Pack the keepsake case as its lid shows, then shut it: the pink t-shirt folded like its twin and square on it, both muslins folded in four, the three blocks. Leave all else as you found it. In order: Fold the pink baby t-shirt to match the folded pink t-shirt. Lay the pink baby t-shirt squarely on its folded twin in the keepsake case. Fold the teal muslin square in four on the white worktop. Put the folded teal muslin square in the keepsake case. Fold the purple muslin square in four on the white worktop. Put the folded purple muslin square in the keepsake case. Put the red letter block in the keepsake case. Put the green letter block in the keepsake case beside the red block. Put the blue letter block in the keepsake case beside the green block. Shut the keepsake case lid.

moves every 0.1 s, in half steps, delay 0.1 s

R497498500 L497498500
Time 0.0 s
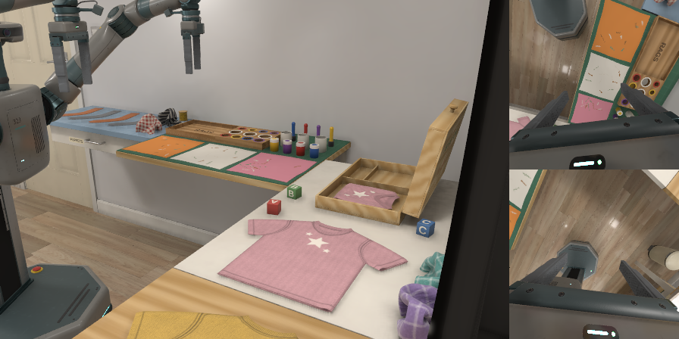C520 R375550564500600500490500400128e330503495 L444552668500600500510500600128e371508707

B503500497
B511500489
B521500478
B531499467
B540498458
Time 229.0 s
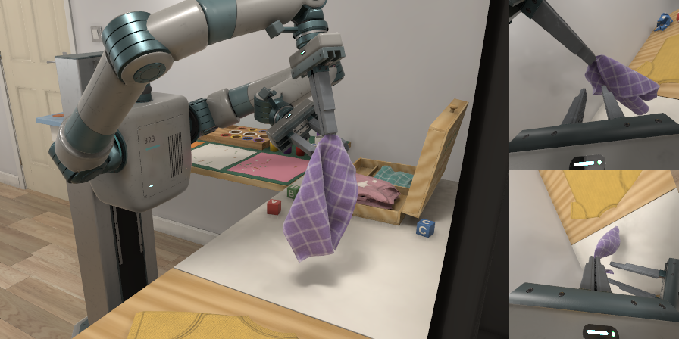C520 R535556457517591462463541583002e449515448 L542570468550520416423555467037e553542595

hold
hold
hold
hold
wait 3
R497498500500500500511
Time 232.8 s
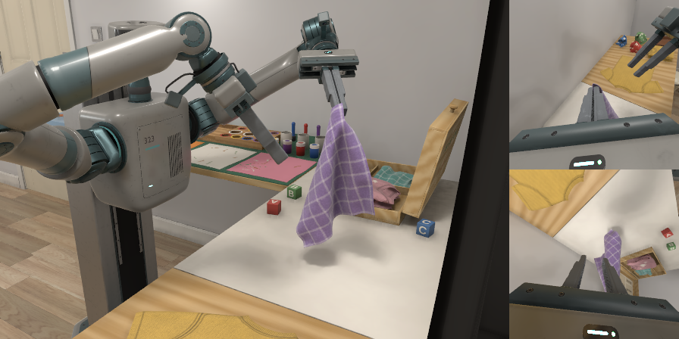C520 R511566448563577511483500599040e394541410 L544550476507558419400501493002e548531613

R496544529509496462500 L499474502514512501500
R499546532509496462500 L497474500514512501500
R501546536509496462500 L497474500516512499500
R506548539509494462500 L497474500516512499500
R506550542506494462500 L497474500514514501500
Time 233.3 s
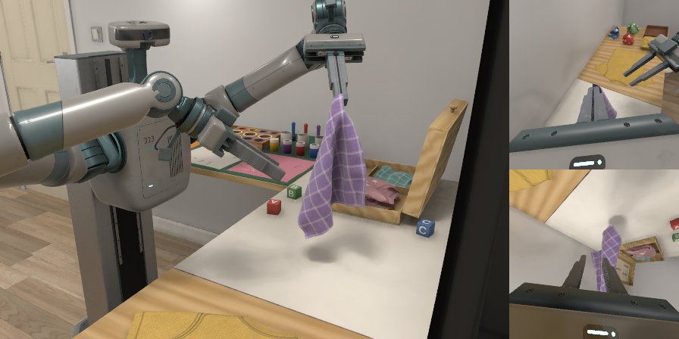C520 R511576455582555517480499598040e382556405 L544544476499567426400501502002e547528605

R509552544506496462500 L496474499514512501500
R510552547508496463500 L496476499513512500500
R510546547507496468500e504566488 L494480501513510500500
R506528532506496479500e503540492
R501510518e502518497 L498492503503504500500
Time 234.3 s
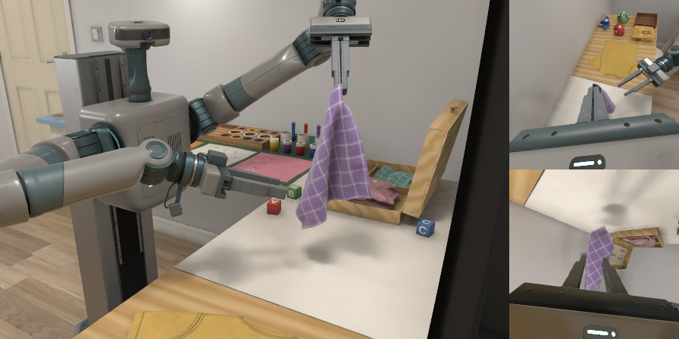C520 R513588464592531523476500597040e380570402 L543540475493574433401501511002e545526597

R500498503
R501498506 L499498504
hold
hold
hold
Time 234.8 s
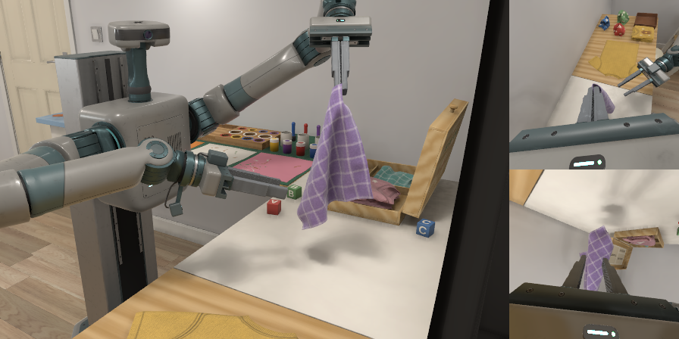C520 R514588464592531523476500597040e381570402 L543540475493574433401501511002e545526597

hold
hold
hold
hold
hold
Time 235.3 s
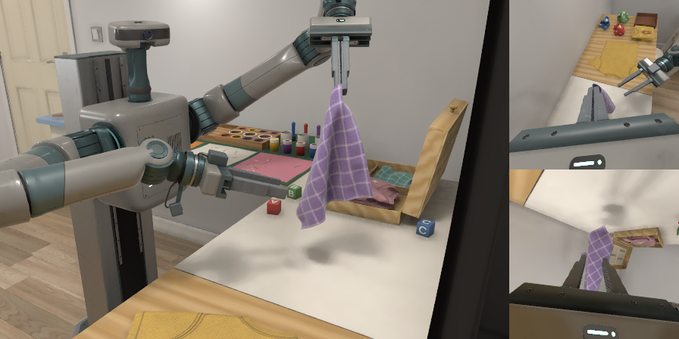C520 R514588464592531523476500597040e381570402 L543540475493574433401501511002e545526597

hold
hold
hold
hold
hold
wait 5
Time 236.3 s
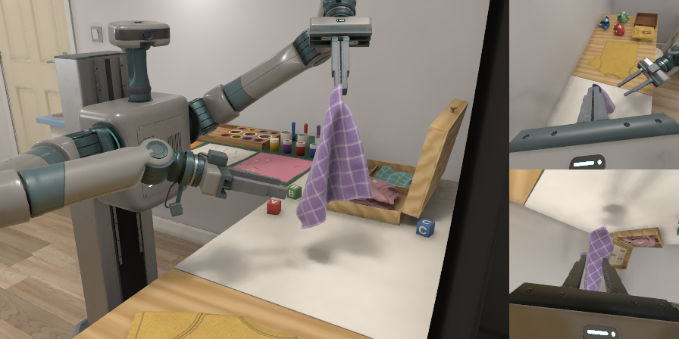C520 R514588464592531523476500597040e381570402 L543540475493574433401501511002e545526597

hold
hold
L502498504503488502500
L502498504506476502500
L502496504509466502500e471460496
L502498504509464502500
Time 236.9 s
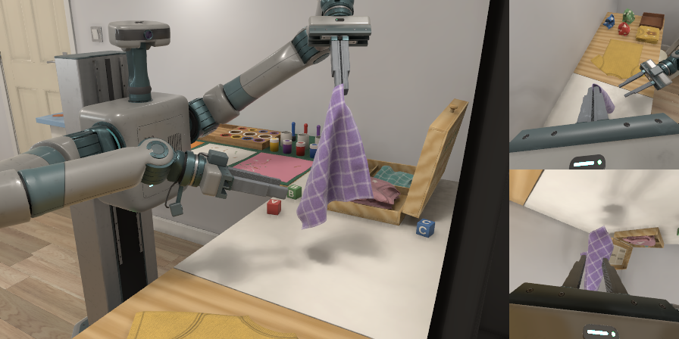C520 R514588464592531523476500597040e380570402 L544540475500576435400499500002e542522597

L503496502510462503500
L505498504510462503500
L505498504510462503500
L505498504509462502500
L505496504509462502500
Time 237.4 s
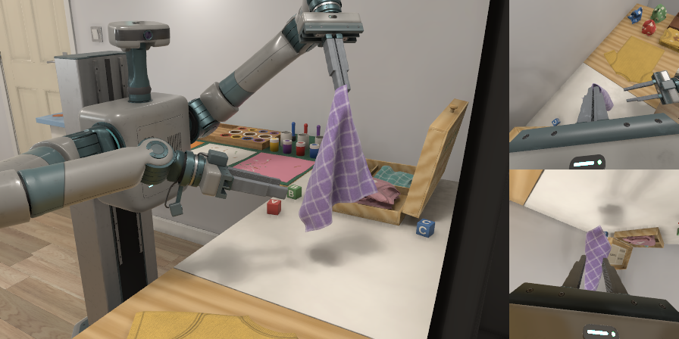C520 R514588464592531523476500597040e381570402 L545540475515581443404498472002e535513594

L505498504508462503500
L503498502509462504500
L503498502510464503500
L503498502509464502500
L503498502509462502500
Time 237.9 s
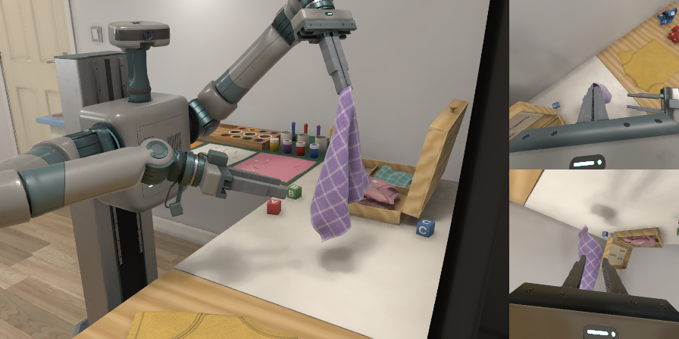C520 R514588464592531523476500597040e381570402 L546540475527585455415499447002e527507587

L503498502508462503500
L502496501505460504500e461480458
L502498501502460504500
L502498501502460504500
L502498501501460506500
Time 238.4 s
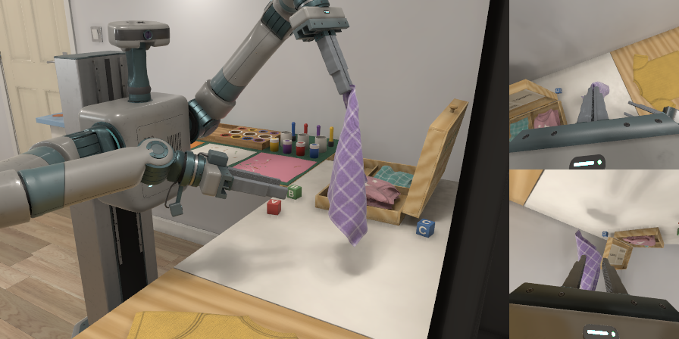C520 R514588464592531523476500597040e381570402 L547540475536588468435499424002e519503579

L503498502502460507500
L502498501502460504500
L503498502502460504500
L502498501502460504500
L502498501501462506500
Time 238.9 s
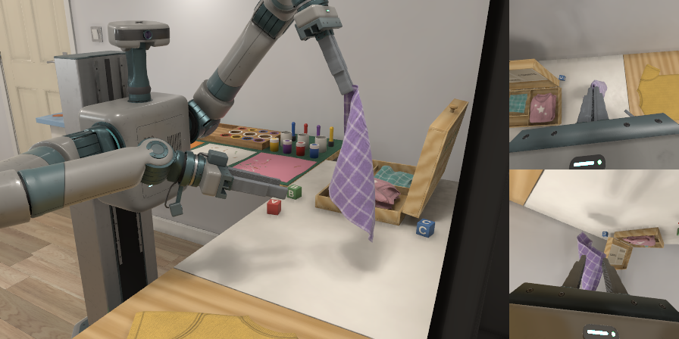C520 R514588464592531523476500597040e381570402 L547540474540590481460498408002e512502569

L502498501501462506500
L503498502502460504500
L503498502504460505500
L502498501504460505500
L502500501504460505500
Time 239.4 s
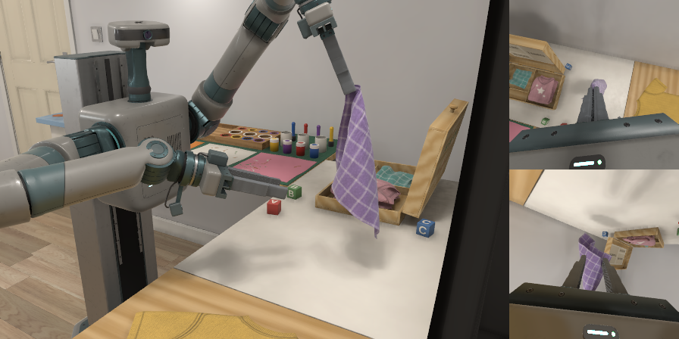C520 R514588464592531522476500597040e381570402 L548540474539592494489499401002e506505557

L503500502502462504500
L500498503500474503500
hold
L498498506500496500500
hold
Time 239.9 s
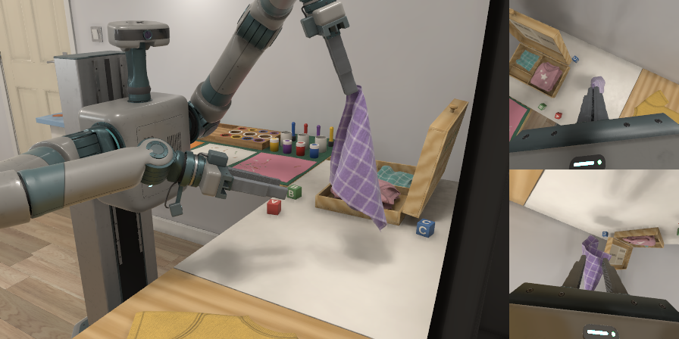C520 R514588464592531523476500597040e381570402 L548540474538593502506500400002e503509549

hold
hold
hold
hold
hold
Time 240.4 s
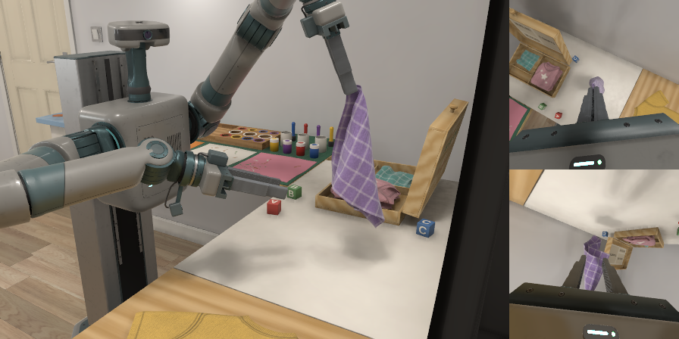C520 R514588464592531523476500597040e381570402 L548540474538593502506500400002e503509549

hold
hold
hold
hold
hold
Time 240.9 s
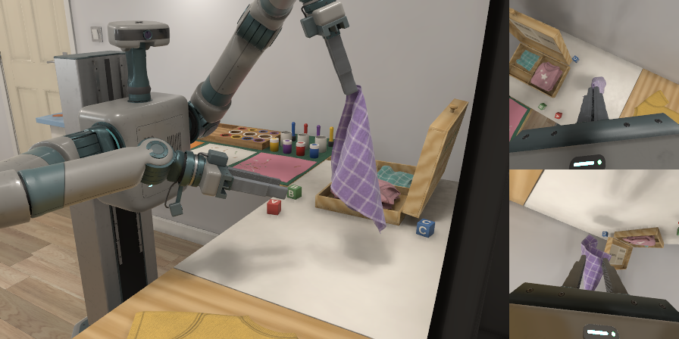C520 R514588464592531523476500597040e381570402 L548540474538593502506500400002e503509549

hold
hold
hold
hold
hold
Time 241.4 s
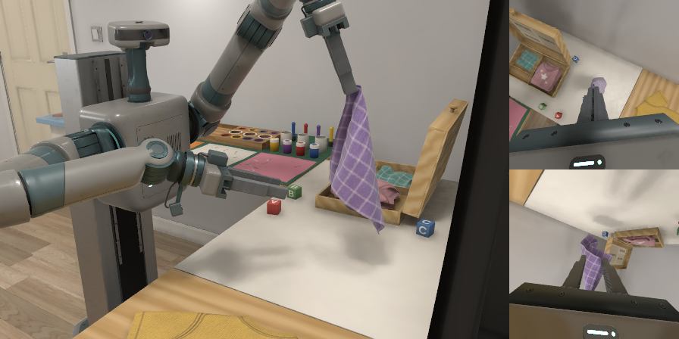C520 R514588464592531523476500597040e381570402 L548540474538593502506500400002e503509549

hold
hold
hold
hold
hold
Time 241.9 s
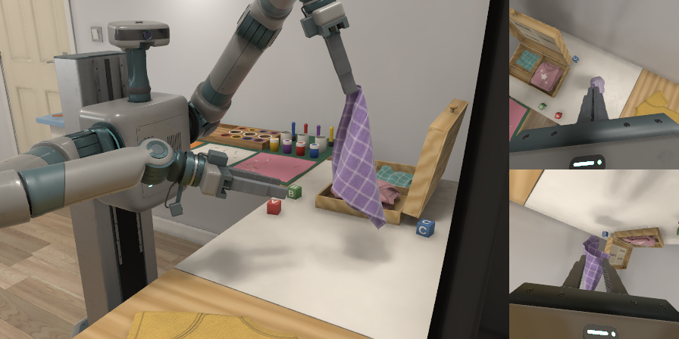C520 R514588464592531523476500597040e381570402 L548540474538593502506500400002e503509549

hold
hold
L499504504495488504500
L501508506489478504500
L501512506485472506500
L501512506482470507500
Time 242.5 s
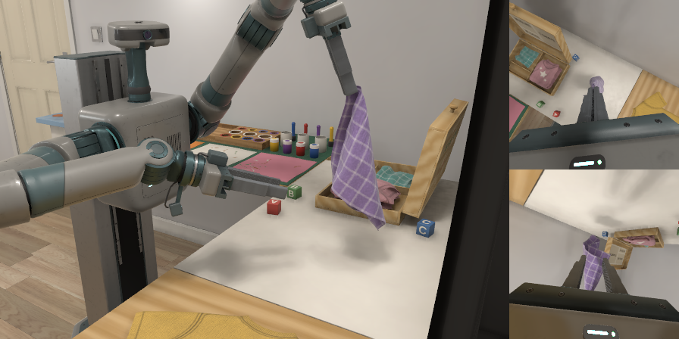C520 R514588464592531523476500597040e381570402 L548541474536593502514496401002e504509550

L501512506482470507500
L500512507482468507500
L500512507482468507500
L500510507482468507500
L501508506482470507500
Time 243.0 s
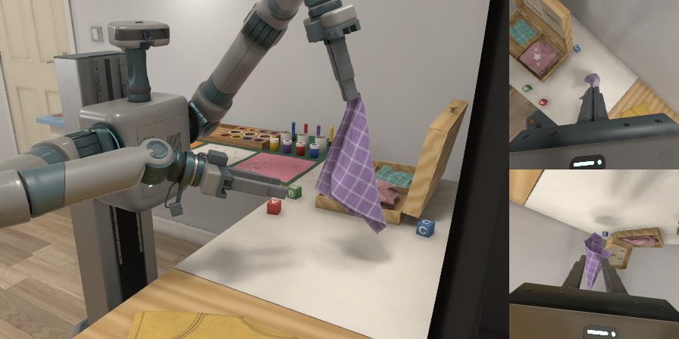C520 R514588464592531523476500597040e381570402 L549544474531595497537485408002e508508555

L499506504482470507500e508496516
L501506506482470507500
L499506504484470508500
L501504506486470509500
L501504506488470509500
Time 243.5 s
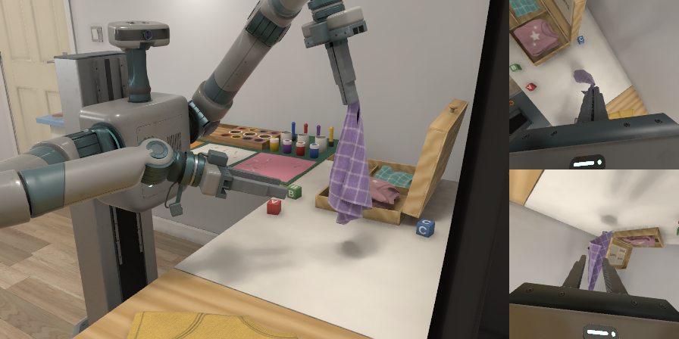C520 R514587464592531523476500597040e381570402 L549546475528596492557477421002e510506559

L501504506490470507500
L499504504490470507500
L498502506491470508500
L500502507491470508500
L501502506491470508500
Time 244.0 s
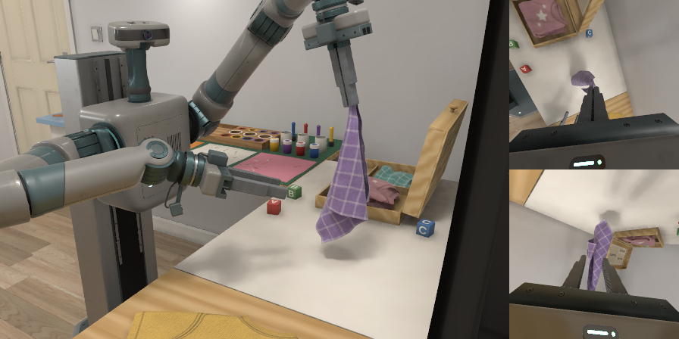C520 R514587464592531523476500597040e381570402 L549547475523597491575476438002e511506560

L501502506490470510500
L499502504490470510500
L501502506488470509500
L501500506490470507500
L501500506491470508500
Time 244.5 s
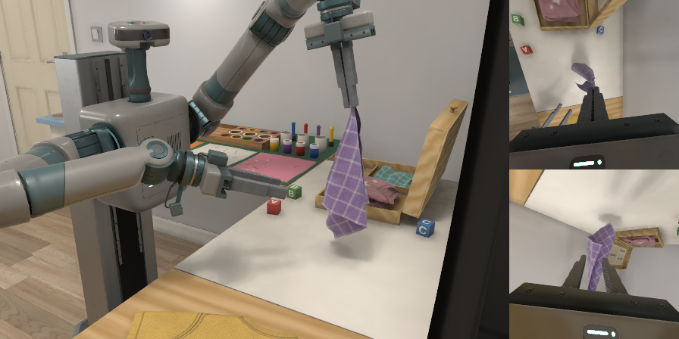C520 R514588464592531523476500597040e381570402 L550548475519597488588478459002e513506562

L499500504491470508500
L499500504491472508500
L499498504494480505500
hold
L499498504
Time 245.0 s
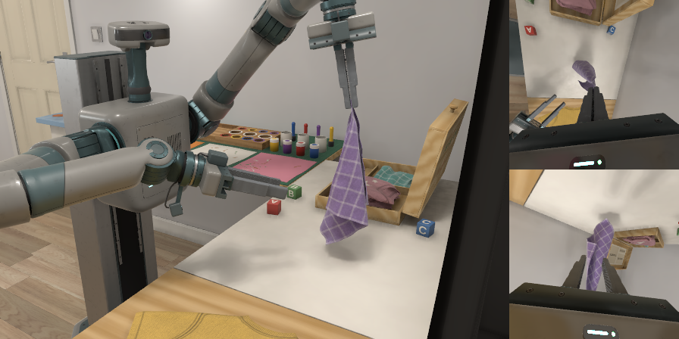C520 R514588464592531523476500597040e381570402 L550548476516598486596481478002e513506563

hold
hold
hold
hold
hold
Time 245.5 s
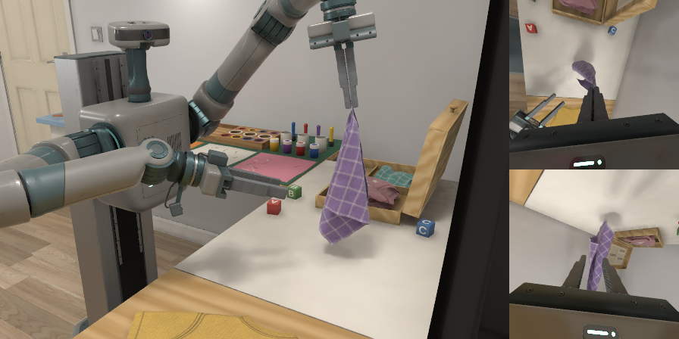C520 R514588464592531523476500597040e381570402 L550548476516598486596481478002e513506563

hold
hold
hold
hold
hold
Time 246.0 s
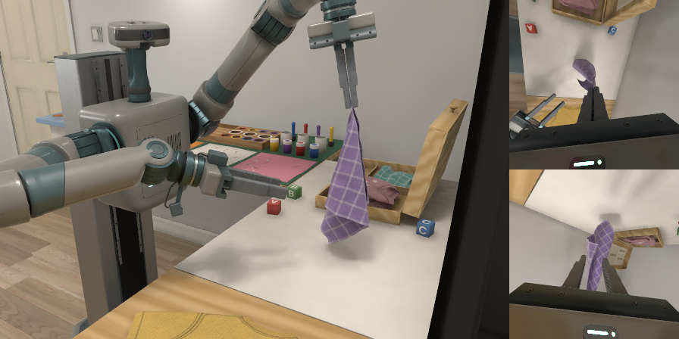C520 R514588464592531523476500597040e381570402 L550548476516598486596481478002e513506563

hold
hold
hold
hold
hold
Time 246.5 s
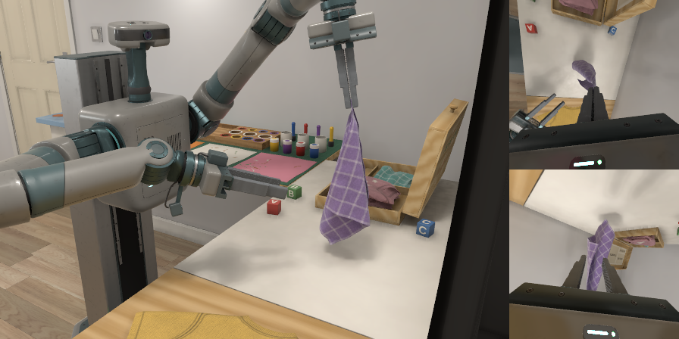C520 R514588464592531523476500597040e381570402 L550548476516598486596481478002e513506563

hold
hold
hold
hold
hold
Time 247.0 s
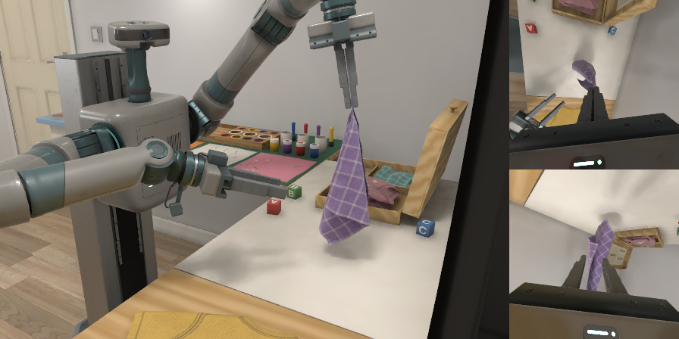C520 R514588464592531523476500597040e381570402 L550548476516598486596481478002e513506563

hold
hold
hold
hold
hold
hold
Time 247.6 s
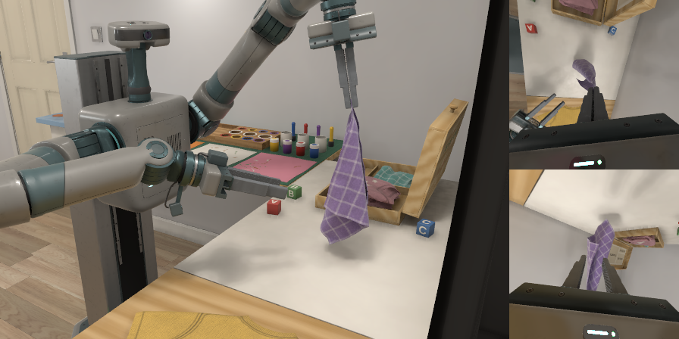C520 R514588464592531523476500597040e381570402 L550548476516598486596481478002e513506563

hold
hold
hold
hold
hold
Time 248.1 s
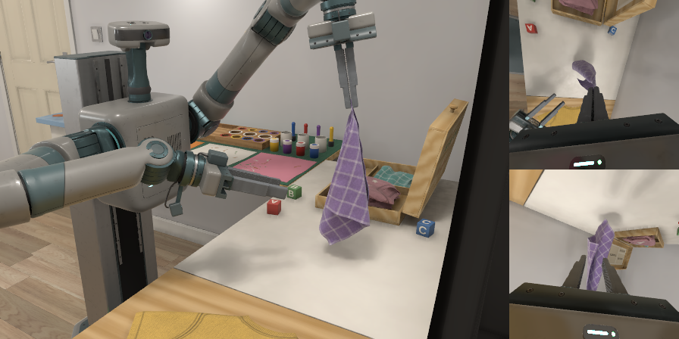C520 R514588464592531523476500597040e381570402 L550548476516598486596481478002e513506563

hold
hold
hold
hold
hold
hold
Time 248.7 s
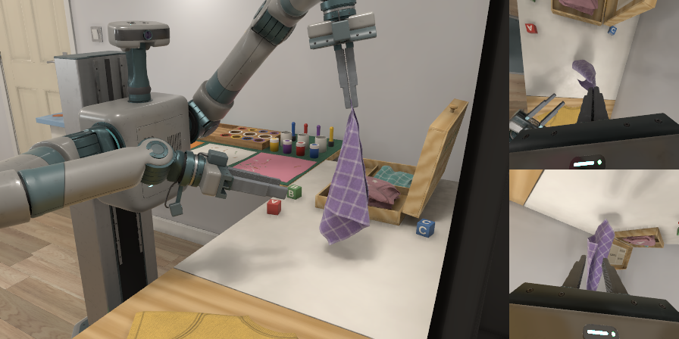C520 R514588464592531523476500597040e381570402 L550548476516598486596481478002e513506563

hold
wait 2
R514502511499512504500
R528506519498522509500
R539508524499530512500
R542508524500534513500
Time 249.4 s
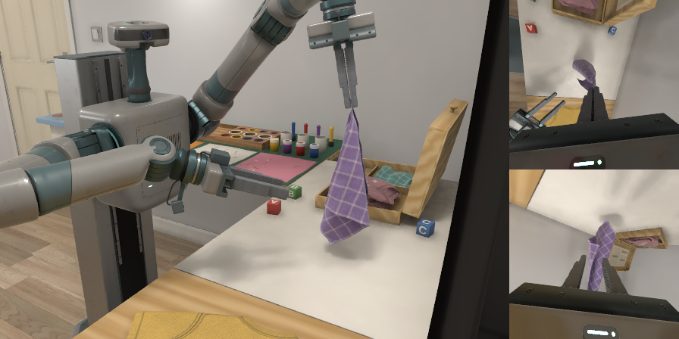C520 R516589466593534515484500599040e391568402 L550548476517598486596481478002e513506563

R538508523500534513500
R536510522499534512503e629460524
R533510520499534512500
R531512518499534512500
R530512517498532506500
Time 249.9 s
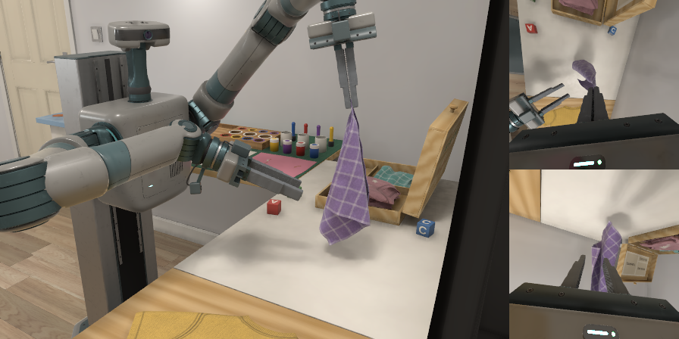C520 R525591470590543492509499600043e418560407 L550548476516598486596481478002e513506563

R528516519497532500500
R527518518497532498500
R524518518498532496500
R522516514498532496500e600502550
R521516508498528493500e584502548
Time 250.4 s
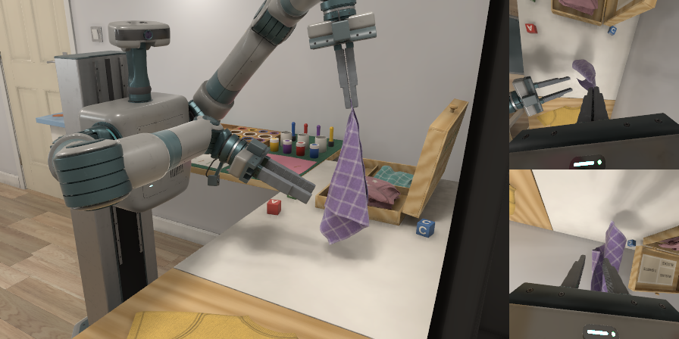C520 R531595473585543471532500595043e442559417 L550548476516598486596481478002e513506563

R523514502498520496500e558506533
R522514497
R526512492
R527512490
R530512487
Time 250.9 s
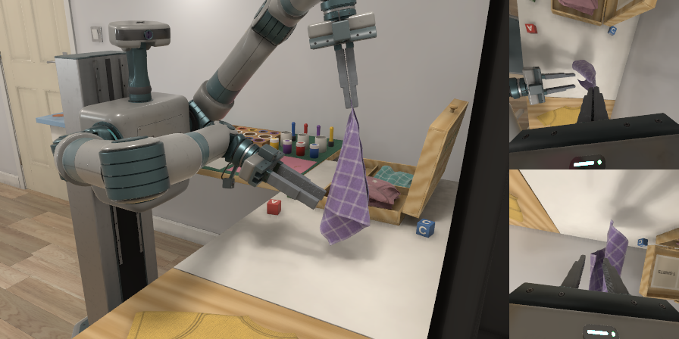C520 R536598472582541461543500590043e450561421 L550548476516598486596481478002e513506563

R528512486
R521508488
hold
hold
hold
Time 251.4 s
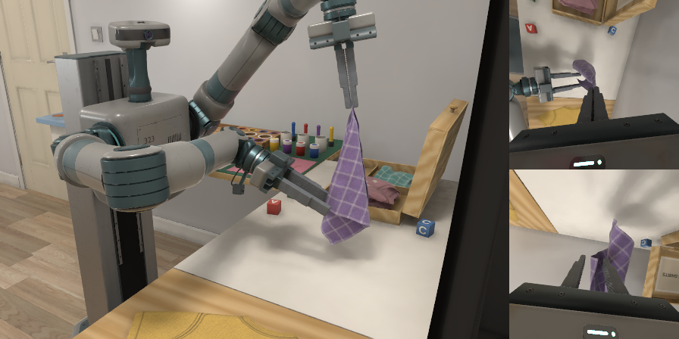C520 R541601470582541461543500590043e450563420 L550548476516598486596481478002e513506563

hold
hold
hold
hold
hold
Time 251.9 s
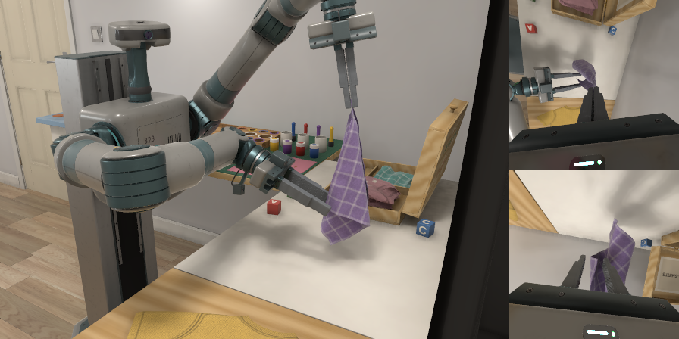C520 R541601470582541461543500590043e450563420 L550548476516598486596481478002e513506563

hold
R499498502500500500460
R499498502500500500460
R499498502498500499468
hold
hold
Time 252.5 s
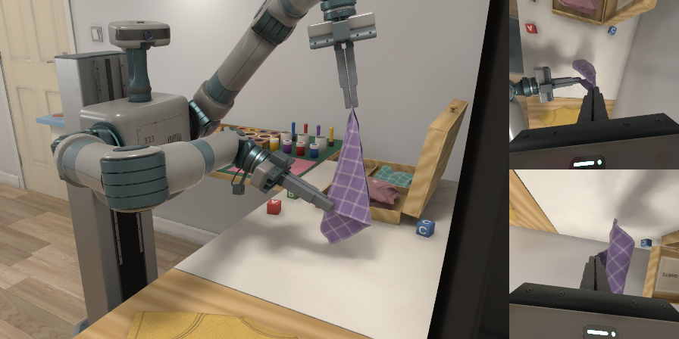C520 R541601470583541461543500590002e450564420 L550548476516598486596481478002e513506563

hold
hold
hold
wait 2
R495492494502490504500 L501498506497502500500
R490488483502480507500e432488461 L502498507496502502500
